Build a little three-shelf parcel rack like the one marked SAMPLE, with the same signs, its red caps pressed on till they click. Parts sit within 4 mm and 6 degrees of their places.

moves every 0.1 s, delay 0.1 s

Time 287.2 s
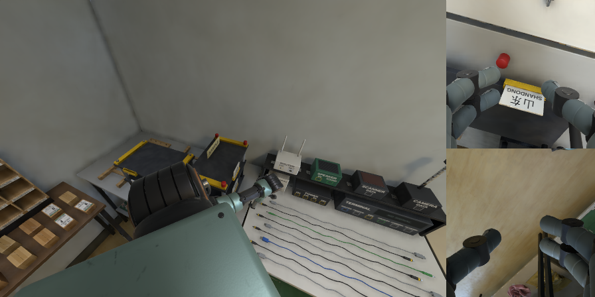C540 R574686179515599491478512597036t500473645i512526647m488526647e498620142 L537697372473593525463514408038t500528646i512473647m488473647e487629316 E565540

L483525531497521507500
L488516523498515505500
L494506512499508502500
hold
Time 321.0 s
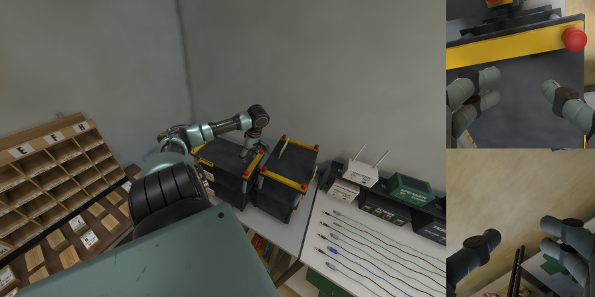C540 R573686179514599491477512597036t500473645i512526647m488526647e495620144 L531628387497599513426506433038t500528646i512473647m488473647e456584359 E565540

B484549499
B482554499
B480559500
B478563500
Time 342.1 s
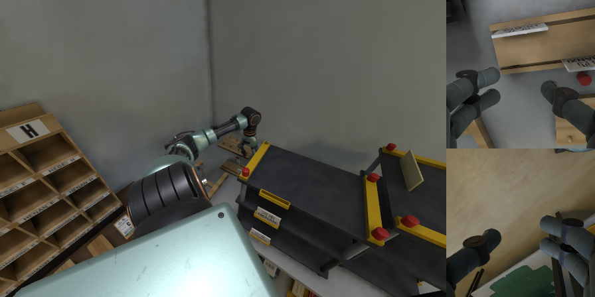C541 R574685179515598491478512597036t500473645i512526647m488526647e499620141 L534638398508600500431505572038t500528645i512473646m488473647e464590354 E565540

hold
hold
hold
L496502511500495499500
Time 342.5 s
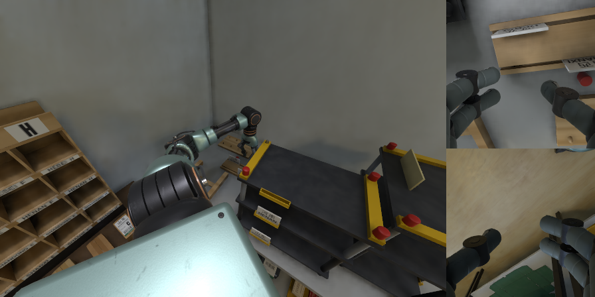C541 R574686179515598491478512597036t500473645i512526647m488526647e499620142 L534638398508600500431505572038t500528645i512473646m488473647e464590354 E565540

L493506525501489499500
L488511540502482498500
L484516550503477498500
L480523551503476498500
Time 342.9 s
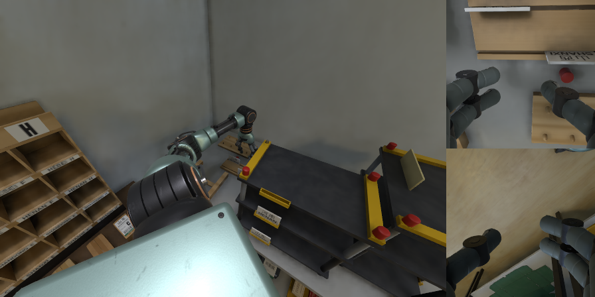C541 R574686179515598491478512597036t500473645i512526647m488526647e499620142 L530643413510599504416506554038t500528645i512473646m488473647e469591354 E565540

L479529543502478499500
L481528527502483500500
L485523513501489500500
L491511504501495500500
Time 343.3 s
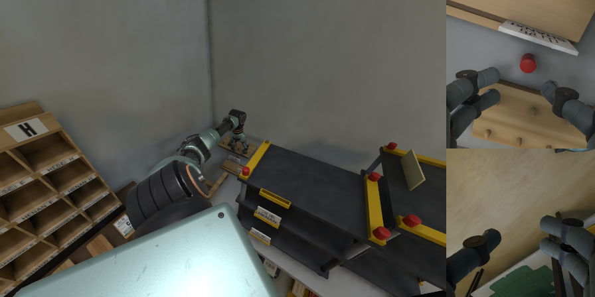C541 R574686179515598491477512597036t500473645i512526647m488526647e498620141 L522654426509599507405507532038t500528645i512473646m488473647e475593354 E565540

L497503500
hold
hold
hold
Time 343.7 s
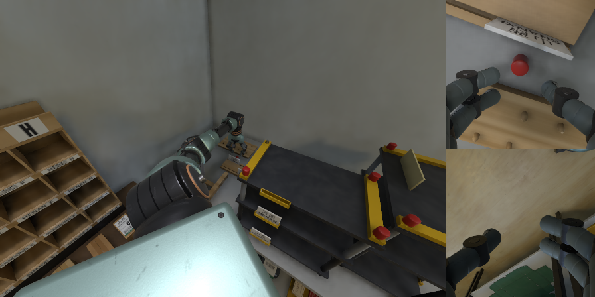C541 R574686179515598491477512597036t500473645i512526647m488526647e499620142 L522655427509599508405507530038t500528645i512473646m488473647e475594354 E565540

hold
L500498499
hold
L500498499
L500498499
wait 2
L499505498
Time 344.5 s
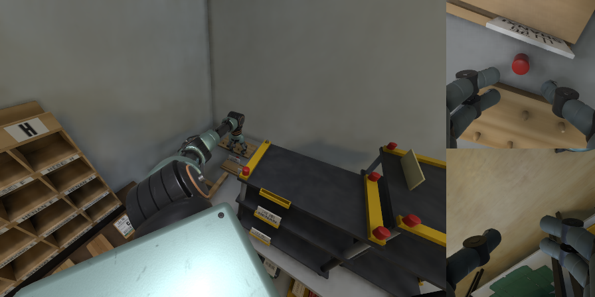C541 R574686179515598491478512597036t500473645i512526647m488526647e499620142 L522655427509599508405506530038t500528645i512473646m488473647e475593354 E565540

L499513497500500501500
L499519497
L500519499
L500517499
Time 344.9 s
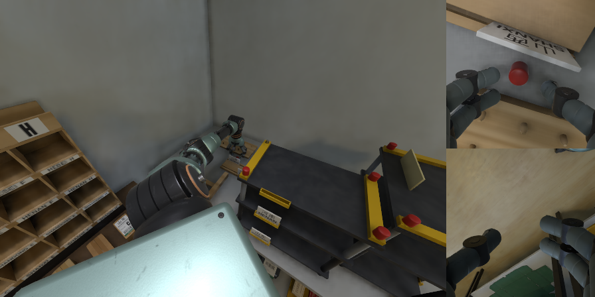C541 R574686179515598491478512597036t500473645i512526647m488526647e499620142 L522662426508599508405506530038t500528645i512473646m488473647e478596353 E565540

L500512499
L500507498
hold
hold
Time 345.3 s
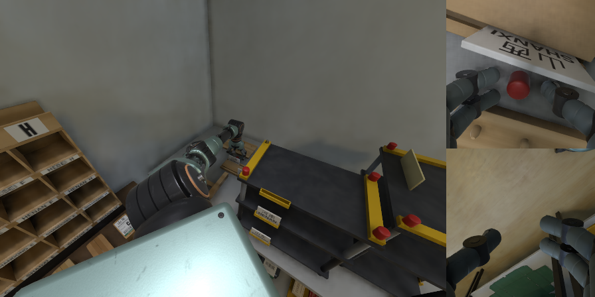C541 R574686179515598491478512597036t500473645i512526647m488526647e499620142 L522666426508599508405506530038t500528645i512473646m488473647e480597352 E565540

L499498499t500496500i500503500m500504500
Lt500488500i500511500m500512500
Lt500488500m500512500
Lt500499500i500504501m500501500
Lt500489496i500508498m500509497
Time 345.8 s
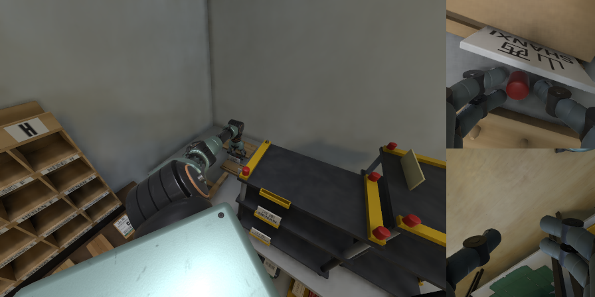C541 R574686179515598491478512597036t500473645i512526647m488526647e499620142 L522666426508599508405506530018t500518646i512482646m488483647e479597352 E565540

Lt500497500i500503500m500503500
Lt500492497i500506498m500507498
Lt500483492i500513495m500514494
Lt500474485i500520491m500521490
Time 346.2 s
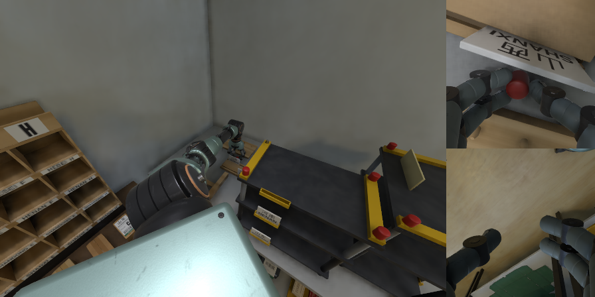C541 R574686179515598491478512597036t500473645i512526647m488526647e499620142 L522666426508599508405506530013t500515644i512485646m488485646e479597352 E565540

Lt500478488i500518492m500519491
Lt500478489i500518492m500519492
Lt500479489
Lt500480490
L500496499i500517493
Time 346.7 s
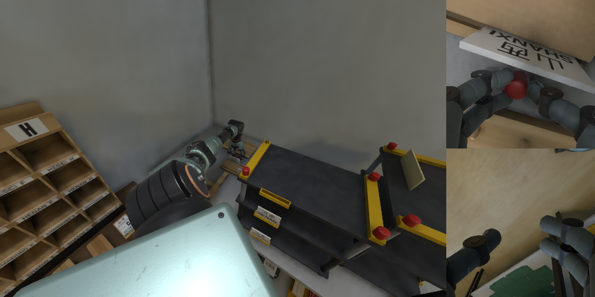C541 R574686179515598491478512597036t500473645i512526647m488526647e499620142 L522666426508599508405506530010t500513643i512486645m488486645e479597352 E565540

L500485499m500518493
L501473498
L507463488501503499500
L514458476501507499500t500481491m500517493
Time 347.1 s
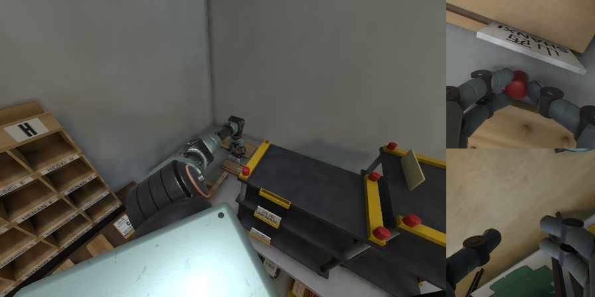C541 R574686179515598491478512597036t500473645i512526647m488526647e498620141 L523657425509599508405506532010t500513643i512486645m488486646e474595353 E565540

L521458465501511499500
L526459458500513499500t500480490m500518492
L526462453500514500500
L523466453499513500500t500481491i500516494m500517493
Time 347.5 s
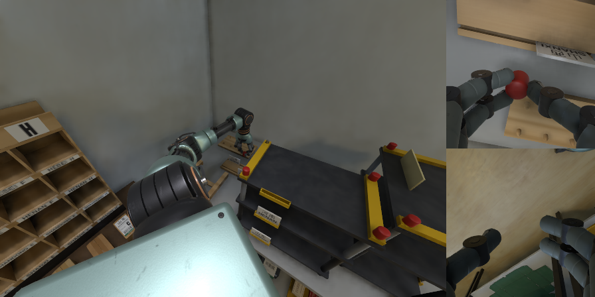C541 R574686179515598491478512597036t500473645i512526647m488526647e499620142 L533641409511599508412506548010t500513644i512486645m488486646e465591354 E565540

L516476462499510500500i500515494
L510485473499507501500m500516493
L504492486499504500500t500482491
Lt500483492i500514494
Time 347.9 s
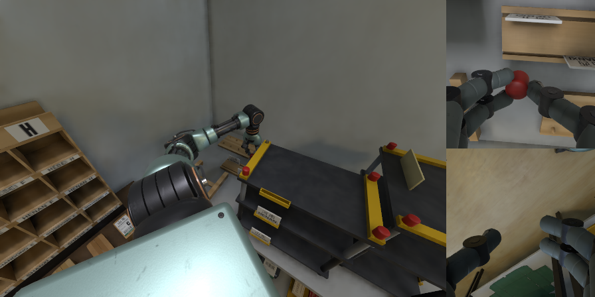C541 R574686179515598491478512597036t500473645i512526647m488526647e499620142 L538634397511599506418505557010t500513644i512486646m488486646e464590354 E565540

hold
L500499499500500500500
Lm500515493
Lm500515494
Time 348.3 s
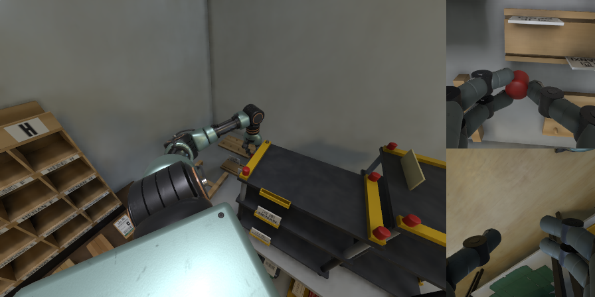C541 R574686179515598491478512597036t500473645i512526647m488526647e499620142 L538634397511599506418506557010t500513644i512486646m488486646e464589354 E565540

hold
R499497499 L500496499
R499492499e500493500 L500491499i500513495e501493500
R500486499e500486500 L499485499e500486500
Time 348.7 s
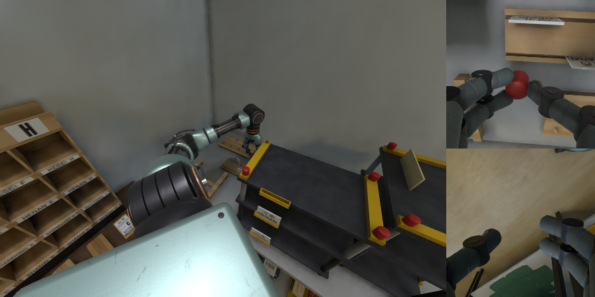C541 R574685179515598491478512597036t500473645i512526647m488526647e499620141 L538633397511599506418506557010t500513644i512486646m488486646e464589354 E565540

R500481499e500480500 L499480499e500480500
R499477499e500478500 L499476499e500478500
R499472499e501477498 L500471499e500475501
R500473499e501478498 L499472498t500484493m500514494e500476501
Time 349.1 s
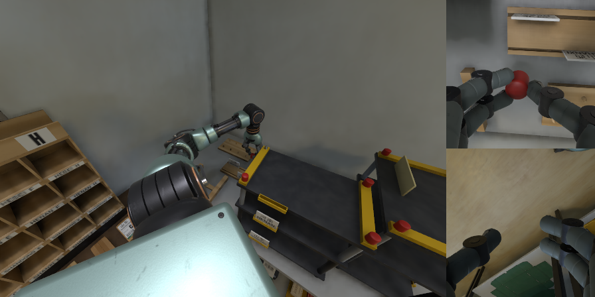C541 R574684179515598491477512597036t500473645i512526647m488526647e499620141 L538632397511599506418506557010t500513644i512486646m488486646e464589355 E565540

R500477499e501479499 L499476498e500478500
R500478499e500479500 L499477498e500479500
R500480499e500479500 L500479499e501480500
R500479499e500478500 L500478499e501479500
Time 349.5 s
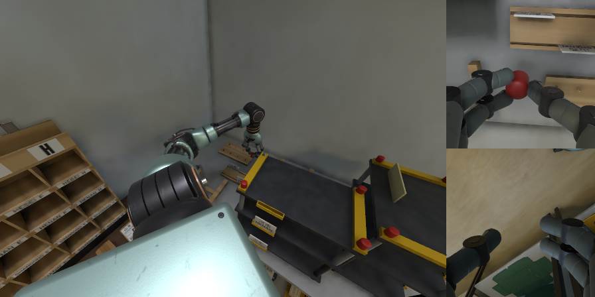C541 R574684179515599491477512597036t500473645i512526647m488526647e499620141 L538632397511599506418506557010t500514644i512486646m488486646e464588355 E565540

R500478499e500478500 L500477499e500478500
R499479499e500478501 L499478498e500479500
R499479499e500479500 L499478498e500479500
R499480499e500480500 L499479499e500480500
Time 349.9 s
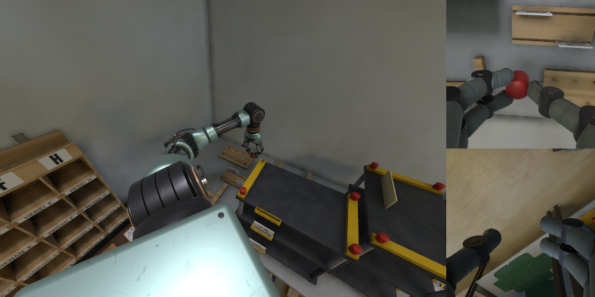C541 R574684179515599491477512597036t500473645i512526647m488526647e499620141 L538632397511599506418506557010t500514644i512486646m488486646e464589355 E565540

R500479499e500479500 L500478499e500479500
R500479499e500479500 L500478499e500479500
R500479499e500479500 L500478498e500479500
R499479499e500479500 L499478498e500479500
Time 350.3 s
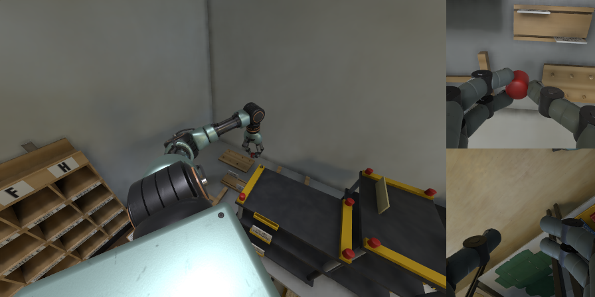C541 R574684179515598491477512597036t500473645i512526647m488526647e499620141 L538632397511599506418506557010t500514644i512486646m488486646e464589355 E565540

R499479499e500479500 L499478498e500479500
R499479499e500479500 L499477499e500479500
R500480499e500479500 L499478499e500480500
R500481498e500479501 L499480499e500480499
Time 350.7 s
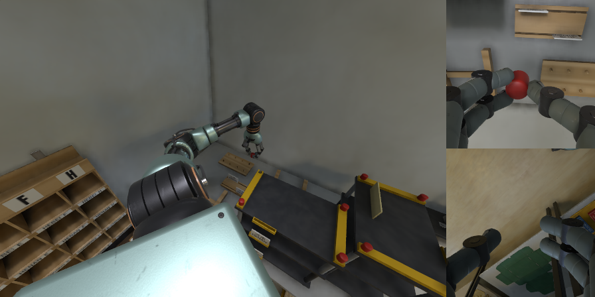C541 R574684179515599491477512597036t500473645i512526647m488526647e499620141 L538632397511599506418506557010t500514644i512486646m488486646e464589355 E565540

R500484499e499479502 L500483499e500481498
R499489499e499485502 L500489498e501487499
hold
L499498499
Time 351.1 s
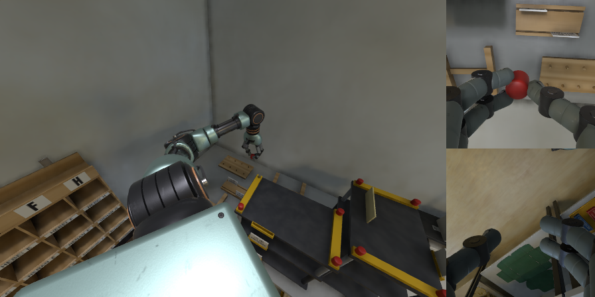C541 R574686179515599491478512597036t500473645i512526647m488526647e498620142 L538634397511599506418506557010t500514644i512486646m488486646e464590354 E565540

hold
hold
hold
L502494488500503500500
